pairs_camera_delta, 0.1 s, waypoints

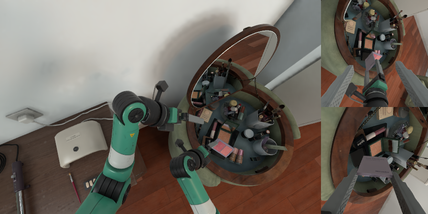R 219 186 633, 63 0 78, 50 -77 -40, 63. L 96 50 491, 68 20 70, 73 -10 -68, 80. Base. Head 0 69. Camera 874, 0 -36 -93

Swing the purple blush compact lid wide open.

R: position x=+12 y=-5 z=+24 rotation rx=-12.0 ry=-1.2 rz=-1.7 grip=-9 | L: position x=-23 y=-18 z=-13 rotation rx=-0.5 ry=+1.5 rz=-4.3 | base forward=+0 left=+0 turn_left=+0.0 | head pan=+0.4 tilt=+0.0
